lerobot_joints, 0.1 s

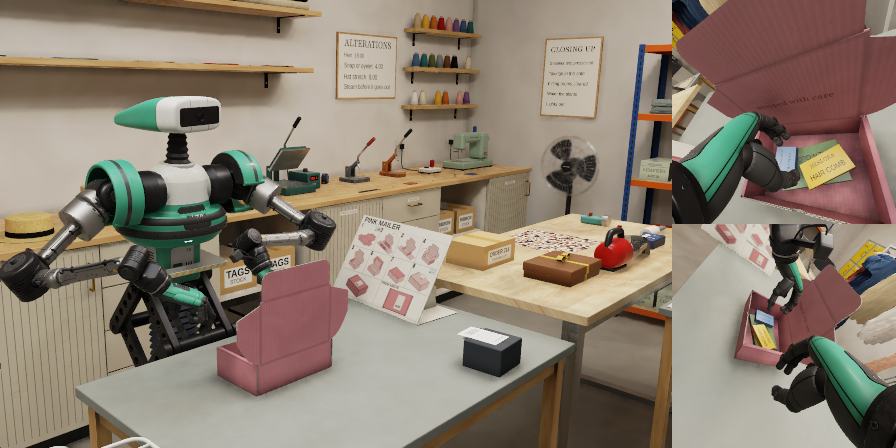R joints 13 57 -8 115 89 -72 -40, 416 -224 159, 3 11 -99, 40 91 11, 24, tips 15 27 124, 24 67 125, 6 67 125, -10 41 66, -21 39 59. L joints 63 26 -79 113 26 -100 106, 447 4 130, 5 -15 -99, -89 -45 2, 47, tips 15 -15 125, 24 -79 126, 7 -75 126, -10 -40 66, -21 -39 60. Torso joints 306. Base. Camera 1655 -1031 726, -68 70 -21, 72 70 1
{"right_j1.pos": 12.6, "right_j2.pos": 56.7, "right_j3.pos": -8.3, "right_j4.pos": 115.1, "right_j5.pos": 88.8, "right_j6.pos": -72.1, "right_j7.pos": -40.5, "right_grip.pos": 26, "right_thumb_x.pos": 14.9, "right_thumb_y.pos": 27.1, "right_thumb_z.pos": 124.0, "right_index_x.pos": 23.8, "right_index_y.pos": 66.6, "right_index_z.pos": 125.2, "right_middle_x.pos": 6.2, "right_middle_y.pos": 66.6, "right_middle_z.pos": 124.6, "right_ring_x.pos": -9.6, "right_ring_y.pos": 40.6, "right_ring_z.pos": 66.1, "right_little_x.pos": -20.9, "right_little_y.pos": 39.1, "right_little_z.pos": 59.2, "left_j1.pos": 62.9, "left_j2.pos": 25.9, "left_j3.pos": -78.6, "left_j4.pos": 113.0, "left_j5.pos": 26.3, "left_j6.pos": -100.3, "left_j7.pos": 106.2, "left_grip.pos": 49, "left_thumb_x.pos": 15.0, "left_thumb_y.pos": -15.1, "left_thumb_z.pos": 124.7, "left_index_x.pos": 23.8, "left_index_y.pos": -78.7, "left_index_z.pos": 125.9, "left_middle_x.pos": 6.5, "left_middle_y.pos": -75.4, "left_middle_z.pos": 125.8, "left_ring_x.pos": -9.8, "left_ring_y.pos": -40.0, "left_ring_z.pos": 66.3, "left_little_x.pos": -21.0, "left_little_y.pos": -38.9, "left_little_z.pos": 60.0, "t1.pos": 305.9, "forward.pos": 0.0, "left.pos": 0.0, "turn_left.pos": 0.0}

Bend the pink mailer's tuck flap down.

{"right_j1.pos": 17.6, "right_j2.pos": 54.8, "right_j3.pos": -14.7, "right_j4.pos": 124.8, "right_j5.pos": 72.0, "right_j6.pos": -69.4, "right_j7.pos": -12.6, "right_grip.pos": 30, "right_thumb_x.pos": 14.7, "right_thumb_y.pos": 24.7, "right_thumb_z.pos": 123.9, "right_index_x.pos": 23.8, "right_index_y.pos": 68.5, "right_index_z.pos": 125.2, "right_middle_x.pos": 6.2, "right_middle_y.pos": 68.4, "right_middle_z.pos": 124.6, "right_ring_x.pos": -9.7, "right_ring_y.pos": 40.6, "right_ring_z.pos": 65.4, "right_little_x.pos": -20.7, "right_little_y.pos": 39.1, "right_little_z.pos": 59.3, "left_j1.pos": 58.6, "left_j2.pos": 44.7, "left_j3.pos": -74.7, "left_j4.pos": 125.7, "left_j5.pos": 26.2, "left_j6.pos": -84.9, "left_j7.pos": 107.3, "left_grip.pos": 33, "left_thumb_x.pos": 15.0, "left_thumb_y.pos": -23.9, "left_thumb_z.pos": 124.7, "left_index_x.pos": 23.8, "left_index_y.pos": -69.9, "left_index_z.pos": 125.9, "left_middle_x.pos": 6.5, "left_middle_y.pos": -70.0, "left_middle_z.pos": 125.8, "left_ring_x.pos": -9.8, "left_ring_y.pos": -40.0, "left_ring_z.pos": 65.9, "left_little_x.pos": -20.8, "left_little_y.pos": -38.8, "left_little_z.pos": 59.9, "t1.pos": 306.1, "forward.pos": -0.2, "left.pos": 0.2, "turn_left.pos": 0.0}
